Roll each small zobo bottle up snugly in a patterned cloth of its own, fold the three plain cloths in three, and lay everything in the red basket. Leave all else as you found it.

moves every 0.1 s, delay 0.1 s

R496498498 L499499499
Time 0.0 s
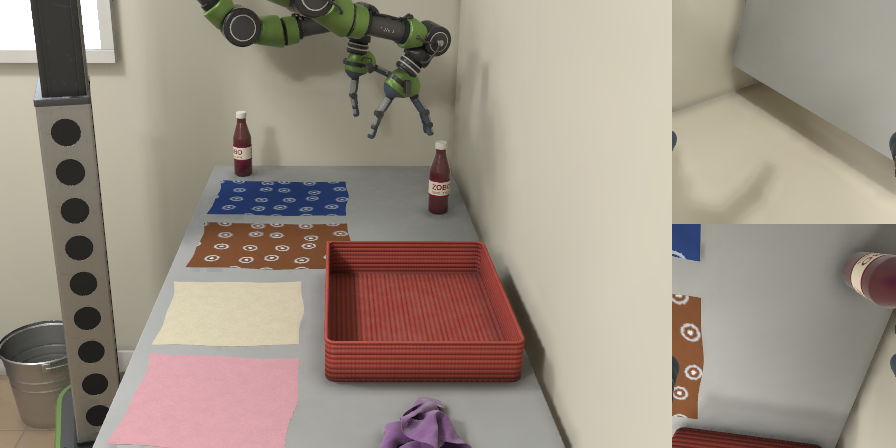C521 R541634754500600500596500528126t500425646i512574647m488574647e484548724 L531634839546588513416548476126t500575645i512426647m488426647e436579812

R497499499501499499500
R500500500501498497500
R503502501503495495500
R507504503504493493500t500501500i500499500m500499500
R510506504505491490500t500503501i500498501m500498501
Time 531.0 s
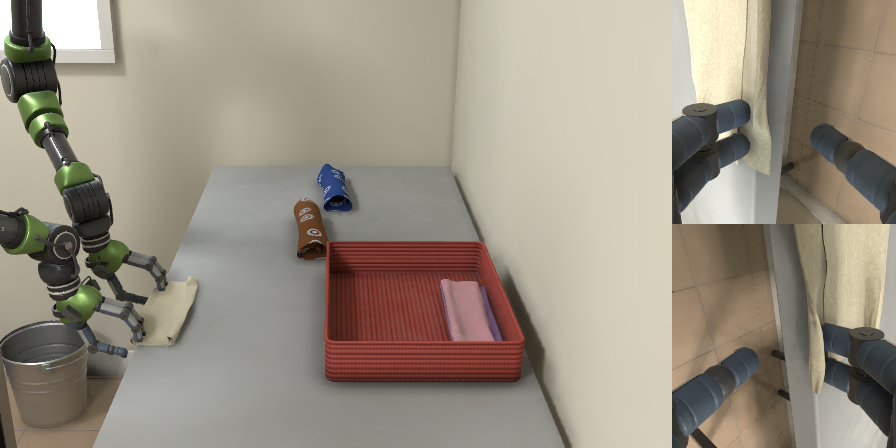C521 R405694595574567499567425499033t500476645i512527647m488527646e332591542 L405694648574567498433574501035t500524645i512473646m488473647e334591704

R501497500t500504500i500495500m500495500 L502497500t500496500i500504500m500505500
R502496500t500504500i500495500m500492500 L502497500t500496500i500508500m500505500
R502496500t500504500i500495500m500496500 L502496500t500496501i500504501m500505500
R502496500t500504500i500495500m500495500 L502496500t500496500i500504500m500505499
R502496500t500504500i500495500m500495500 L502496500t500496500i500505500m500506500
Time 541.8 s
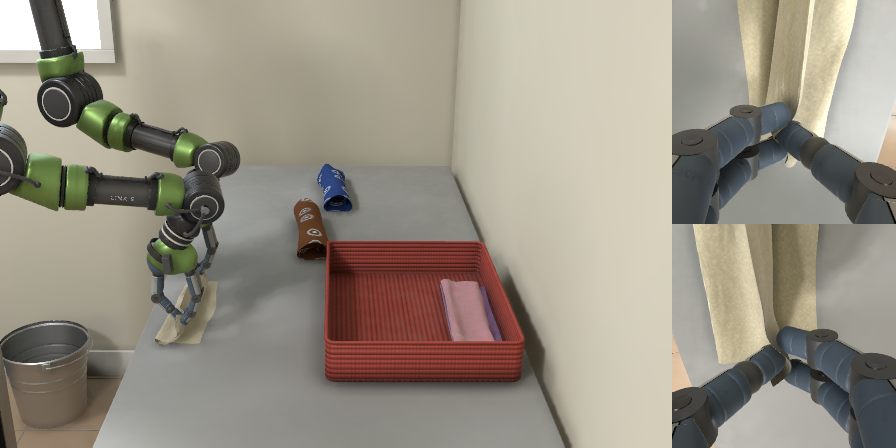C521 R432679594509600500600491498000t500492646i512504647m488506647e364596571 L431678648509600499400509502000t500504645i512495647m488496647e364596674

R508514500 L508514500
R506514500500500503500 L506514500500500503500
R504513500500500502500 L504513500500500502500
R501510499500500502500 L501511500501500502500
R500507500 L500507500
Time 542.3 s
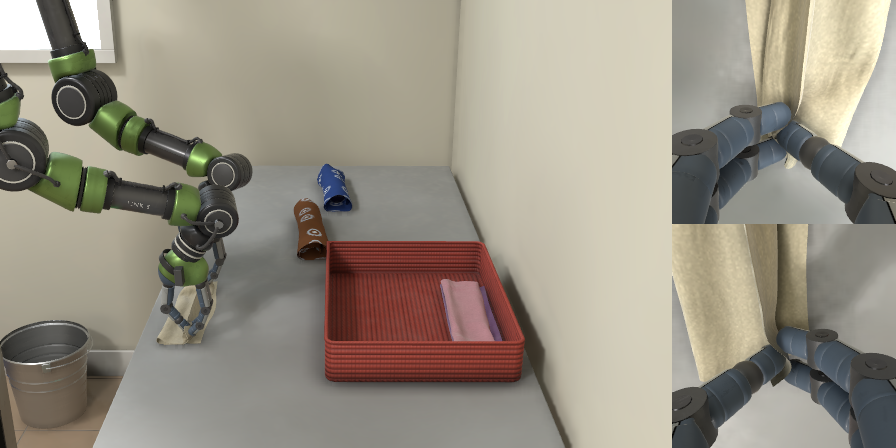C521 R435684594504600500600496498000t500492646i512504647m488506647e372595573 L434684648504600499400504502000t500504645i512495647m488496647e372595672

hold
hold
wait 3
R502500499t500527484i500479488m500478488 L502501501t500475484i500522488m500520489
R505501499t500516492i500489494m500488494 L504501501t500486492i500512493m500511494
R506501499t500499498i500504498m500502498 L506501500t500504499i500497498m500496499
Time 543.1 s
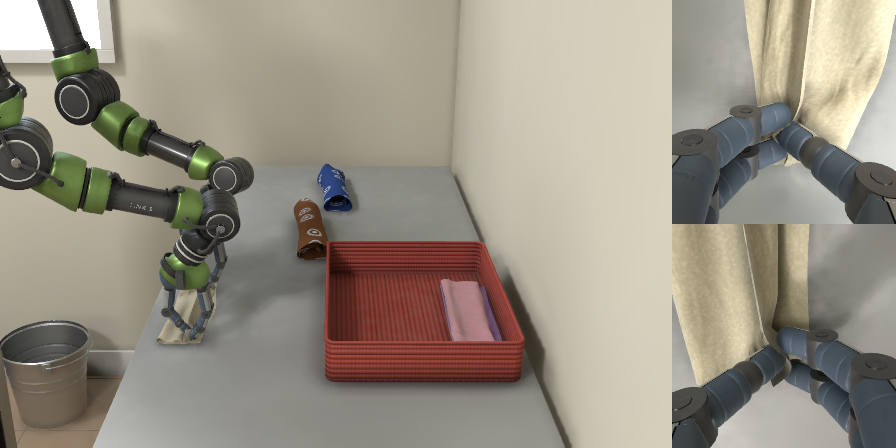C521 R435686594504600500600496498000t500492646i512504647m488506647e374594574 L434685648504600500400504502000t500504645i512495647m488496647e374594671

R506500500t500498500i500504500m500503499 L505501500t500505500i500497499m500497500
R505500500t500490500i500511500m500511499 L505500500t500514501i500489499m500489500
R505499500t500493501i500508500m500508500 L505500500t500509501i500493500m500493500
R505499500t500491500i500509500m500509500 L505499500t500511500i500489500m500490500
R505499500t500496500i500504500m500504500 L505499500t500504500i500495500m500495500
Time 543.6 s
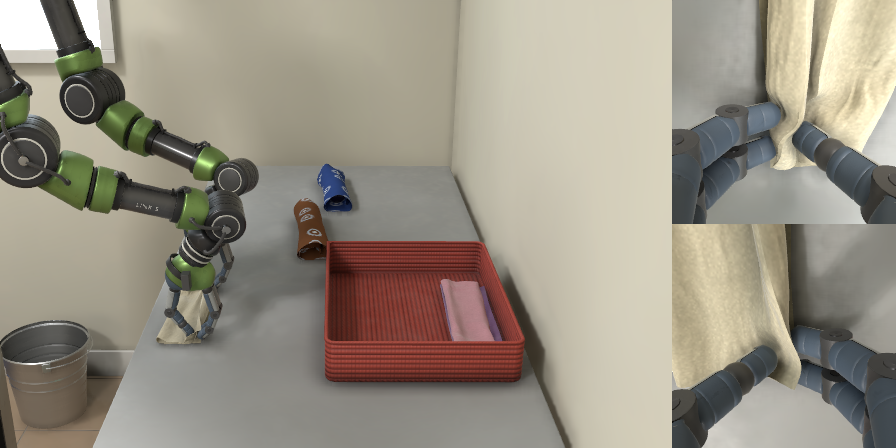C521 R437686594503600500600497498010t500486645i512513646m488513646e377594574 L437686648503600500400503502010t500515645i512488646m488488646e377593671

R505499500t500494500i500506500m500505500 L505499500t500505500i500494500m500494500
R505500500m500504500 L505500500t500504500i500495500m500495500
R505500500t500495500i500505500m500505500 L506500500t500505500i500495500m500495500
R506500500t500496500i500504500m500504500 L506500500t500504500i500496500m500495500
R506499500t500496500i500505500m500505500 L506499500t500504500i500496500m500496500
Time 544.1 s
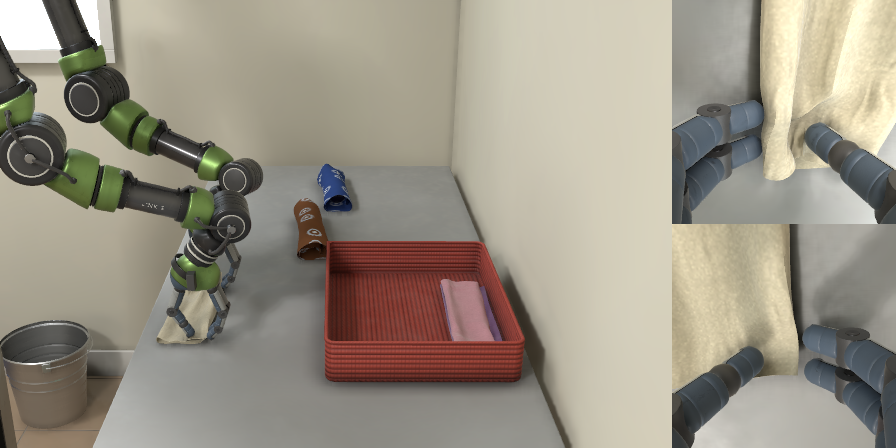C521 R440686594503600500600496498025t500478645i512520646m488520646e379593575 L439686648504600500400504502026t500522645i512479646m488479646e380593670

R506499500t500496500i500504500m500504500 L506499500t500504500i500495500m500495500
R505499499t500496500i500505500m500505500 L506499500t500504500m500496500
R506499500t500496500i500504500m500504500 L506499500t500504500i500496500m500496500
R506499500t500495500i500505500m500505500 L506499500t500504500i500496500m500496500
R506500500 L506499500t500504500i500495500m500496500
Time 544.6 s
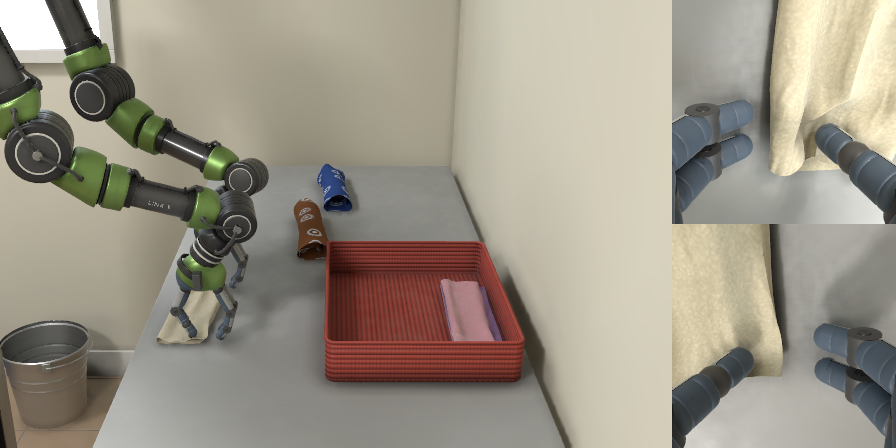C521 R442686594504600500600496498037t500472646i512527646m488527646e382592575 L442686648504600500400504502038t500528645i512473646m488473646e383592669

R506500500t500496500i500504500m500505500 L506499500t500504500i500495500m500495500
R507500500t500496500i500504500m500504500 L506500500t500504500i500496500m500496500
R507499500t500495500i500505500m500505500 L506500500t500504500i500496500m500496500
R507499500 L507499499m500497500
Rt500498500
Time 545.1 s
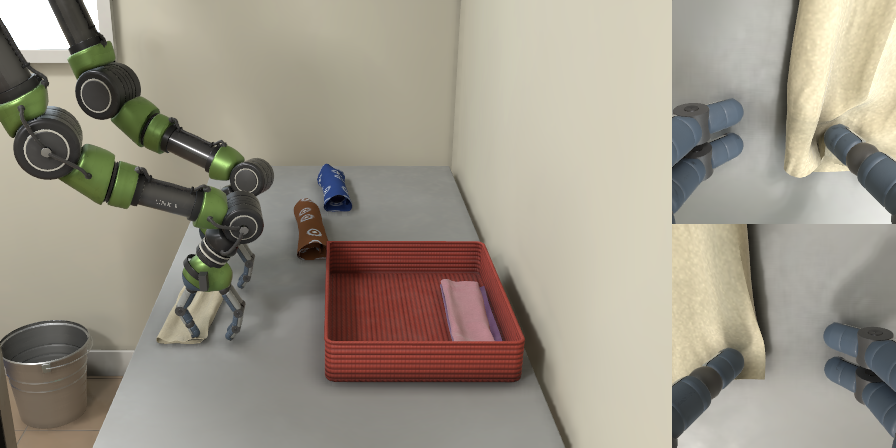C521 R445686594503600500600497498050t500466646i512533646m488533646e386591576 L445686648504600500400504502050t500534645i512467646m488467646e386590669

hold
hold
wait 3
R499499500
R498499500
hold
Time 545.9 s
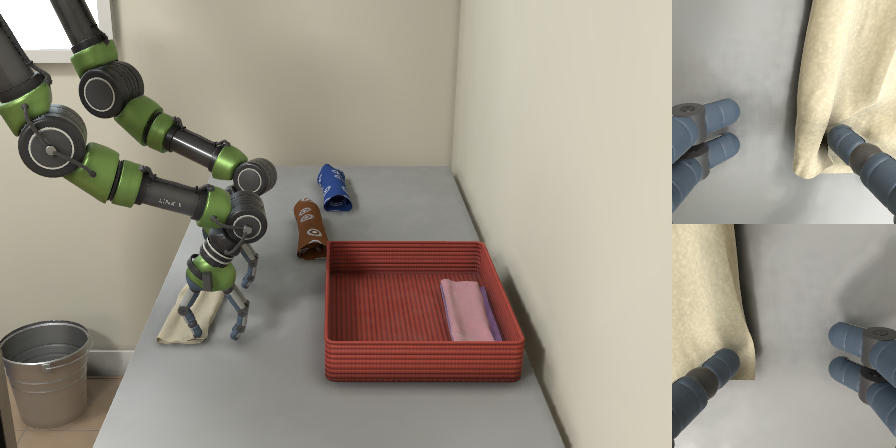C521 R447686594504600500600496498054t500464646i512535646m488535646e387590576 L446686647504600500400504502053t500536645i512465646m488465646e388590668

R498499500
hold
hold
R499493500 L499494500
R498487500t500498500i500502500m500502500 L498488500t500502500i500498500m500498500
R494480500 L494480501
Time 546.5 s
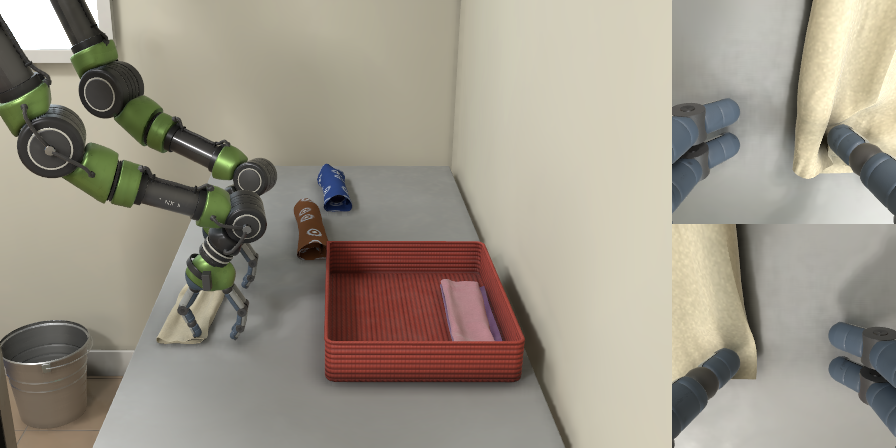C521 R446686594504600500600496498054t500464646i512535646m488535646e387590576 L446686647504600500400504502053t500536645i512465646m488465646e387590668

R490476500500500499500t500496500i500504500m500504500 L490476501500500499500t500504500i500496500m500496500
R484476501500500497500t500496500i500504500m500504500 L484477501499500497500t500505500i500495500m500495500
R478480501500500494500t500496500i500504500m500504500 L478480501499500494500
R472485501499500492500t500495500i500505500m500505500 L473485501500500492500t500505500i500495500m500495500
R469488501499500490500 L470488501500500490500
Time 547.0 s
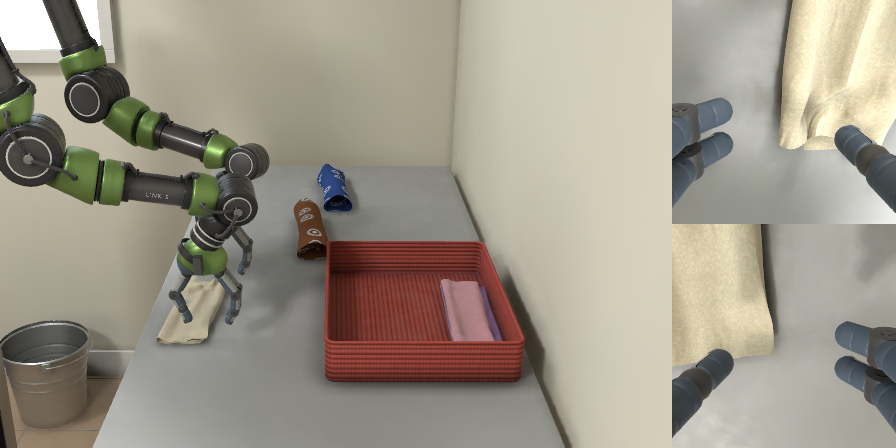C521 R443678594506600500600494498062t500459646i512539646m488539646e377594574 L442678648506600499400506502063t500541645i512461646m488461646e377593671

R469492501499500490500t500496500i500504500m500505500 L470492501500500490500t500504500i500496500m500495500
R470494500500500490500t500496500i500504500 L470494501500500490500t500504500i500496500
R473496500500500491500m500503500 L473496501500500491500m500497500
R477498500500500492500 L478498500500500492500
R484499501 L485499500
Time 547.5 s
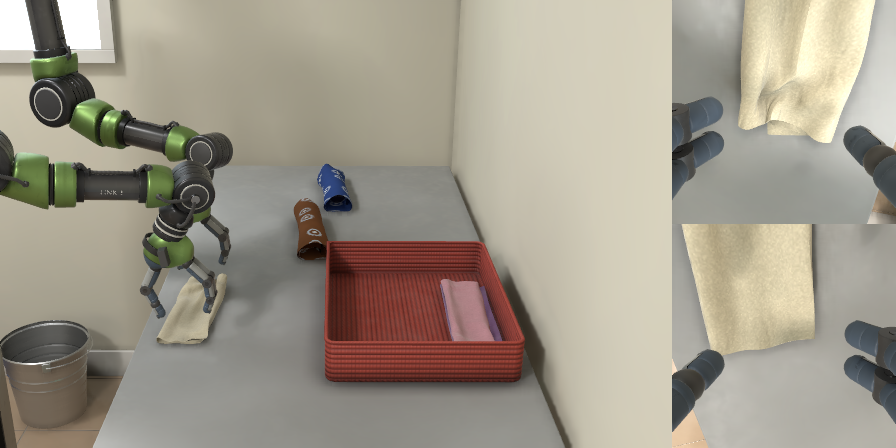C521 R431674594519598499598481498074t500454646i512545646m488545646e357597570 L431674648520598500402520502074t500546645i512455646m488455646e358597676

R492500500500500497500
R497500500
hold
hold
R499499500
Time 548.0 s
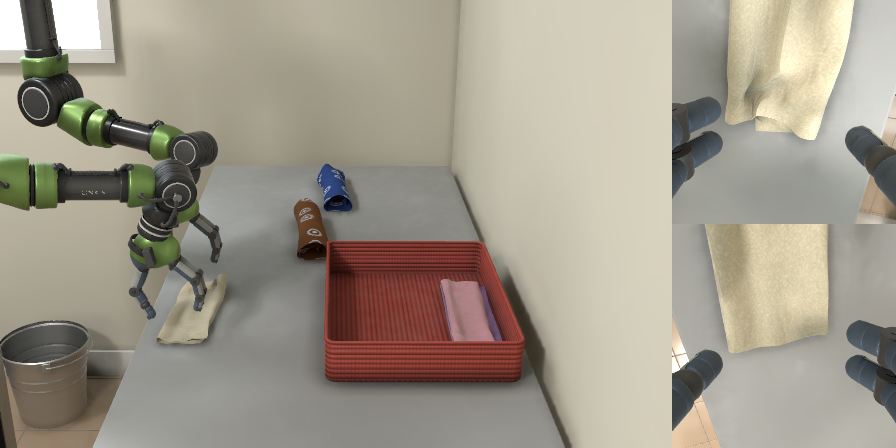C521 R428674594524597499597476498075t500453646i512545646m488545646e352597568 L428674648524597500403524502075t500547645i512455646m488455646e353597678

R497499500t500499500i500502500m500502500 L497500500500500499500t500502500i500498500m500498500
R494499501500500499500 L495500501500500498500
R490500501500500498500t500496500i500504500m500504500 L492501501500500497500t500505500i500495500m500495500
R485501502500500497500 L488502501499500496500
R481502502500500496500t500494500i500506500m500505500 L486504501499500495500t500506500i500493500m500493500
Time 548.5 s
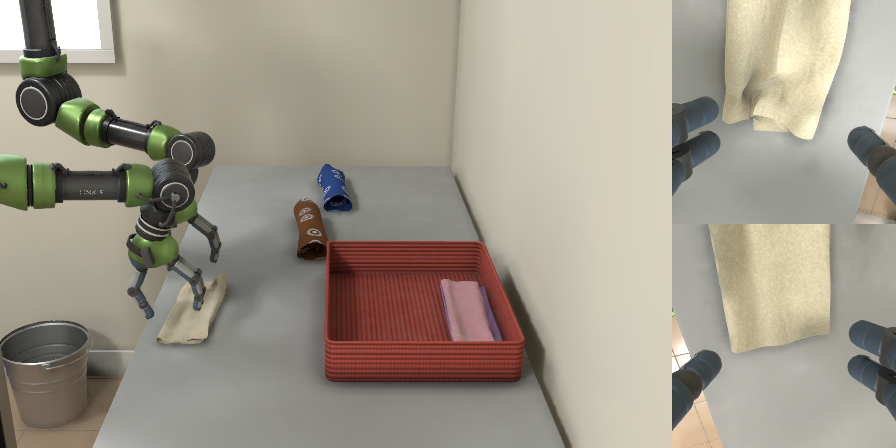C521 R427674595524597499597476498077t500452646i512547646m488547646e350597567 L427674648525597500403525502078t500548645i512453646m488453646e351597679

R480503502500500496500i500504500m500504500 L484506502500500495500
R479505502500500496500t500494500i500506500m500507500 L485507502500500495500t500507500i500493500m500493500
R480507502500500496500m500505500 L485509501500500495500t500506500i500494500m500494500
R481509502500499495500t500493500i500507500m500508500 L486511501500500495500t500507500i500493500m500493500
R483511502500500495500i500506500m500505500 L488512501500500496500
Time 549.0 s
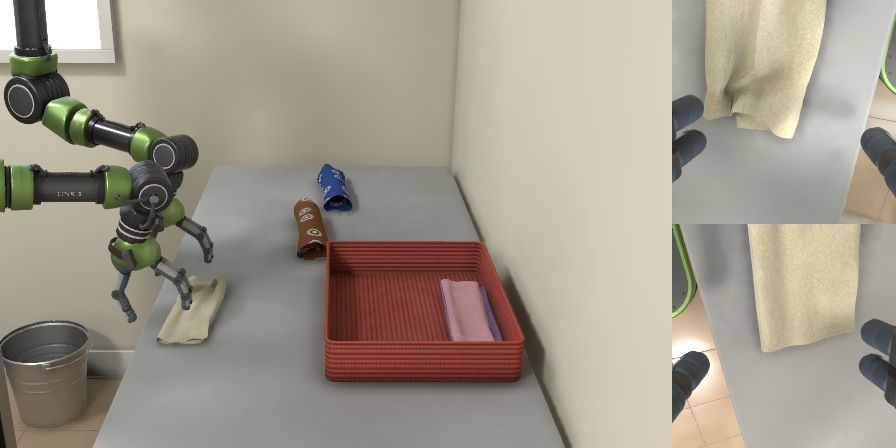C521 R419676595530595499595470498093t500444646i512554647m488555647e342596564 L421677648531595499405531502097t500558646i512443646m488444647e344597682

R485513501500500496500t500494500i500506500m500505500 L490513501500500496500t500504500i500496500m500496500
R487515501500500496500m500503500 L491514500
R489517500t500497500i500503500m500504500 L493515500500500497500t500503500i500498500m500498500
R492518500500500497500i500502500 L494515500m500498500
R494517500t500498500i500502500 L496514500i500498500
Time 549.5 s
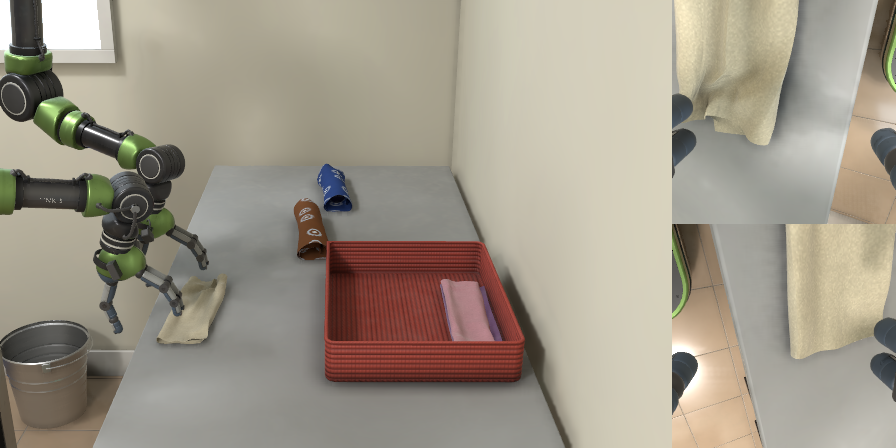C521 R414681596535594499594465498108t500437646i512562647m488562647e337595560 L418682649536593499407536502109t500564646i512438647m488438647e341596684

R496515500 L497512500
R497510500 L498509500
R499506500
hold
R500500500500500499500
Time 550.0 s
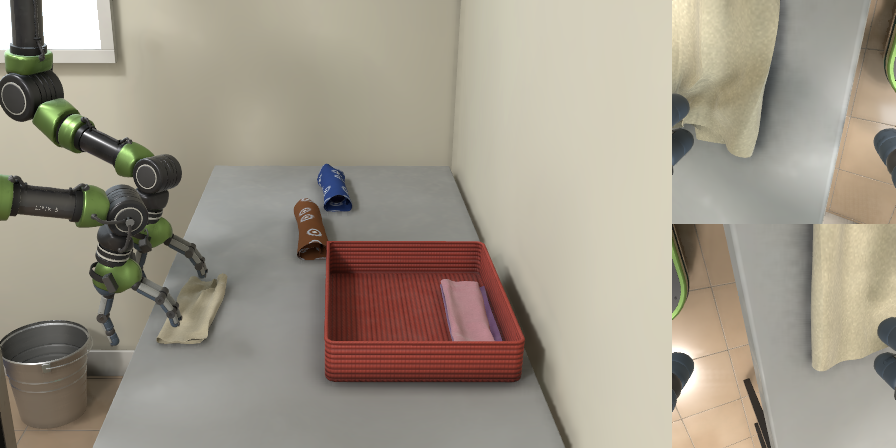C521 R412687596537593498593463498111t500435646i512563647m488563647e337595560 L417687649537593499407537502112t500565645i512436647m488437647e341596684

hold
hold
R499502500 L499502500
R499505500 L499504500
R499508500 L500507500
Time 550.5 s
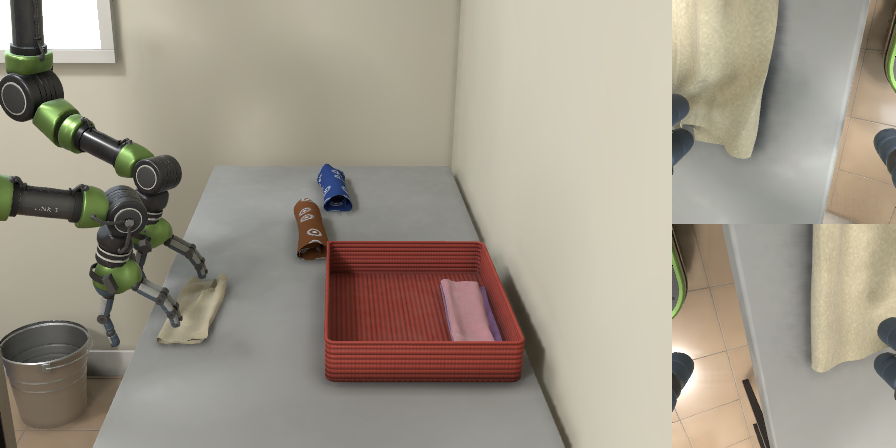C521 R413687596538593499593462498112t500435646i512563647m488563647e337595560 L417687649537593499407537502112t500565645i512436647m488437647e341596684

R499509500 L500509500
R499510500 L500510500
R499510500 L499510500
R499511500 L499510500
R499511500 L499510500
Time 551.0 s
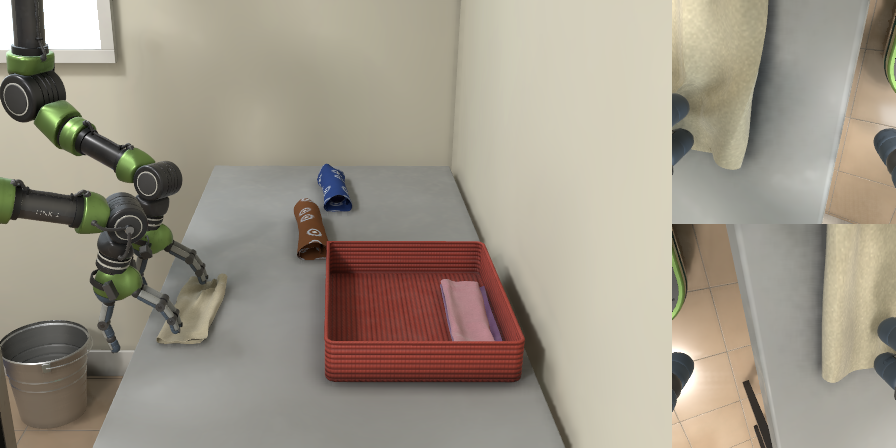C521 R412691596538593498593462498112t500435646i512563647m488563647e338596561 L417691649537593499407537502112t500565645i512436647m488437647e342596684

R500510500 L499510500
R499508500t500503500i500498500m500498500 L499508500500500499500t500499500i500501500
R498506500500500498500t500505501i500496501m500496501 L498506500500500498500t500495501i500504501m500504501
R497503500500500497500t500502500i500497500m500497500 L496503500499500496500t500497500i500504500m500503500
R495503500500500496500t500504501i500496501m500496501 L494503500499500495500t500495501i500505501m500505501
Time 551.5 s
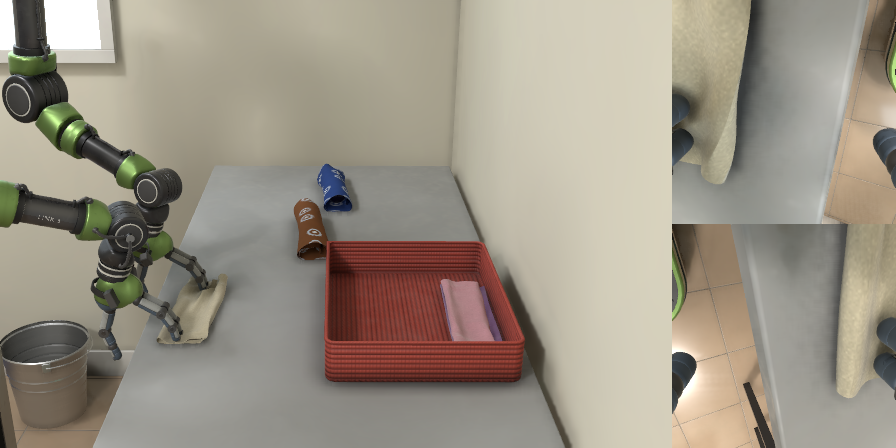C521 R413694596538592499592462498109t500437646i512563647m488563647e340596561 L417694649538593499408538502110t500564646i512437647m488437647e343596683

R495502500500500495500t500513502i500489502m500489502 L493502500500500495500t500486502i500512502m500512502
R495502500500500495500t500503499i500495500m500495500 L493502500500500495500t500497499i500505500m500505500
R495502500500500495500t500501499 L493502501500500495500t500499499
R495502499500499496500t500499498i500497499m500497499 L493503501500500495500t500502498i500503499m500503499
R495502500500499495500t500503499i500496500m500495500 L494502501500500495500t500497499i500505500m500505500
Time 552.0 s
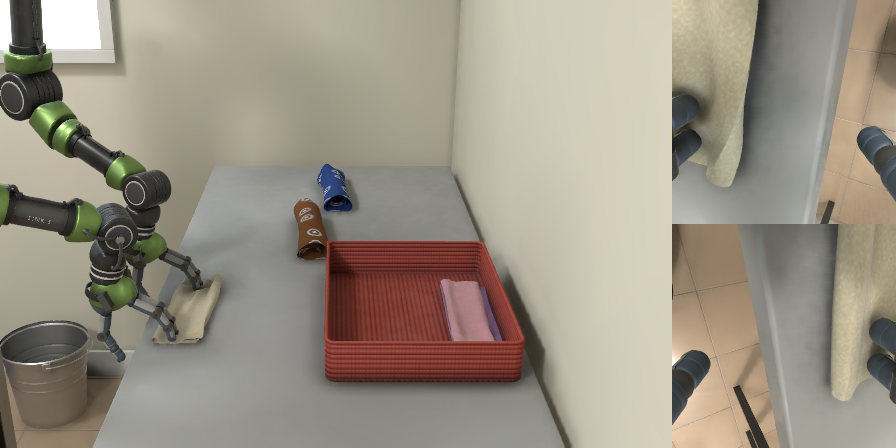C521 R411695596545589498589455498098t500444646i512559647m488559647e337595559 L415695648545589499411545501097t500556646i512442647m488441647e340596686

R496501500500500495500i500495500m500494500 L494501500500500495500t500497500i500506500m500506500
R496501500500500495500t500504500i500494500m500494500 L494501500500500495500t500496501i500504501m500504501
R496501500500500495500t500503500i500494500m500494500 L494501500500500495500t500486500i500512501m500512501
R495501500500500495500t500505500i500494500m500494500 L495501500500500495500t500495500i500506500m500506500
R496500500500500495500i500494500m500493500 L494501501500500495500i500505500m500505500
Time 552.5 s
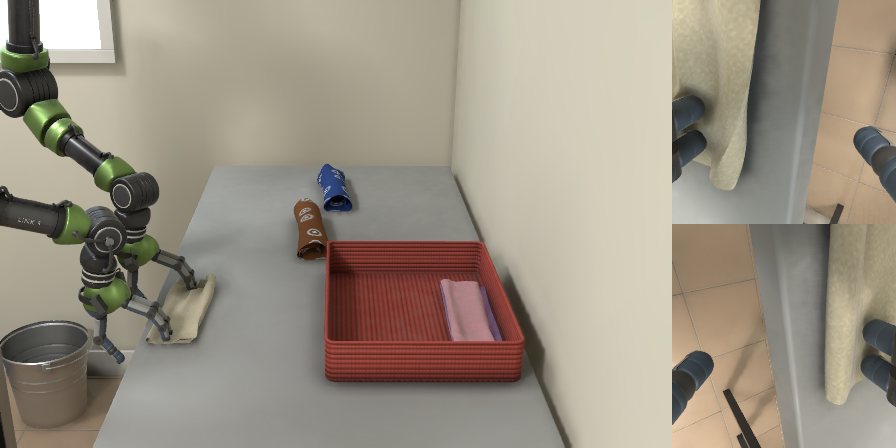C521 R410695596551586499586449499089t500448645i512554646m488554646e334595556 L413695649551586499414551501087t500550646i512446647m488446647e337595689

R496500500500500495500t500506500i500494501m500494501 L493501501500500495500t500501500i500505500m500505500
R496500500500500495500t500516499i500487500m500486500 L494501501499500495500i500505500m500506500
R496501500500500495500t500504500i500494500m500494500 L494500500499500495500t500497500i500505500
R496501500500500495500i500495500m500494500 L494500500500500495500i500505500m500506500
R495501500500500495500t500505500i500495500m500494500 L494500500500500495500t500495500i500505500m500506500
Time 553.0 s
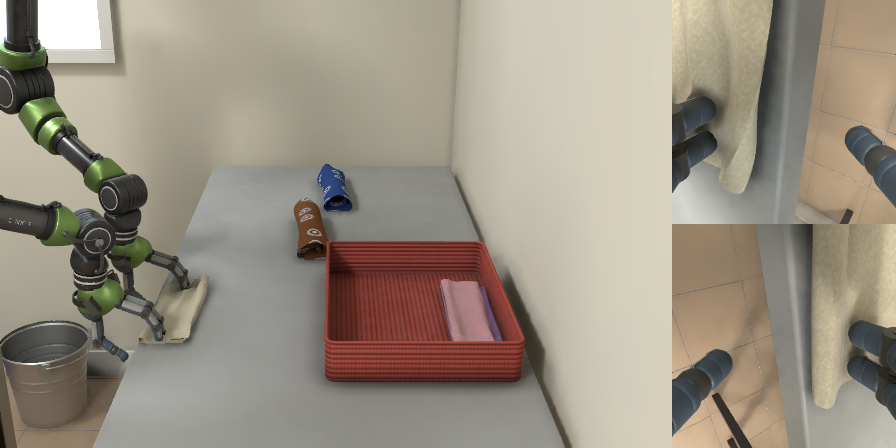C521 R409695596557582498582443498068t500461645i512546646m488546646e332594553 L411695649557582499418557501077t500546646i512452646m488452646e334594692

R495501500500500495500t500512499i500492500m500491500 L494500500500500495500i500505500m500506500
R495500500500500495500t500503500i500495500m500494500 L494500500500500495500t500495500i500505500m500505500
R496500500500500495500i500495500m500495500 L494500500500500495500i500505500m500506500
R496500500500500495500t500497501 L494500500500500495500t500495500i500505500
R496500500500500494500i500495500m500495500 L494499501499500495500i500505500m500505500
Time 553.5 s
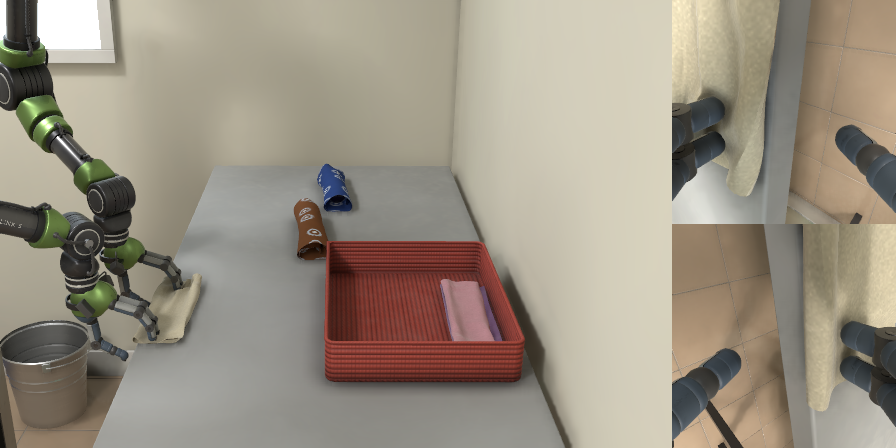C521 R407695596563578498578437498061t500464645i512541646m488541646e331593550 L409695649563578499422563501066t500540646i512457646m488457646e333593696

R496500500500500494500t500503500i500495500m500495500 L494499500499501494500t500495500i500505500m500505500
R496500500500500494500i500495500m500495500 L494499501500500494500i500505500m500505500
R495499500500500495500t500505500i500495500m500495500 L494499500500500494500t500495500i500505500m500505500
R495499500500500495500i500495500m500495500 L494499500500500495500t500497500i500505500m500505500
R496499500500500495500t500505500i500495500m500495500 L494499500500500495500t500496500i500505500m500505500
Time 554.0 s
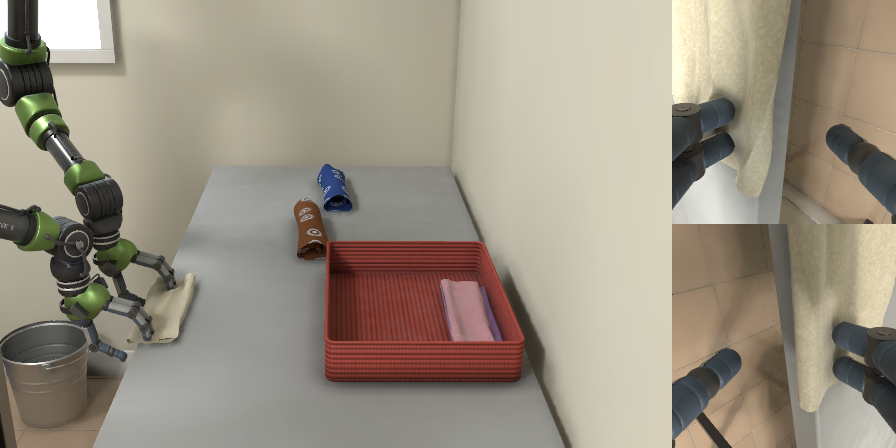C521 R406695596569572498572431498054t500466645i512536646m488537646e332592546 L407695649569572499428569501054t500534646i512463646m488463646e332592700

R496499500500500495500i500495500m500495500 L494499500500500495500t500497500i500505500m500505500
R496499500500499495500t500505500i500495500m500495500 L494499500500500495500t500495500i500505500m500505500
R497498500i500495500m500495500 L496499500i500505500m500505500
R498498500500500498500t500505500i500495500m500495500 L498498500t500495500i500505500m500505500
R499497500i500495500m500495500 L499498500i500505500m500505500
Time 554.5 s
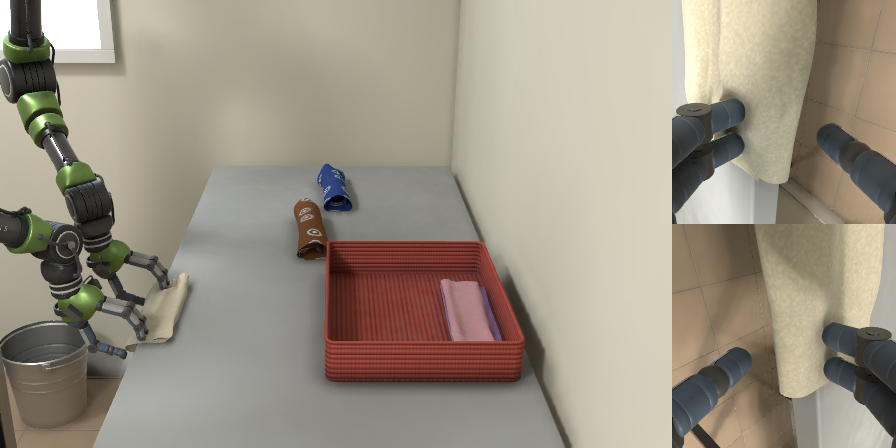C521 R405694596573568498568427499043t500471646i512531647m488532646e332591543 L405694649573568499432573501043t500529646i512469647m488468646e333592703

R500497500t500505500i500495500m500495500 L500497500t500495500i500505500m500505500
R501497500t500503500i500495500m500495500 L500497500i500505500m500505500
R501497500t500505500i500495500m500495500 L501497500t500495500i500505500m500505500
R501497500i500495500m500495500 L501497500i500505500m500505500
R501497500t500505500i500495500m500495500 L502497500t500495500i500505500m500505500
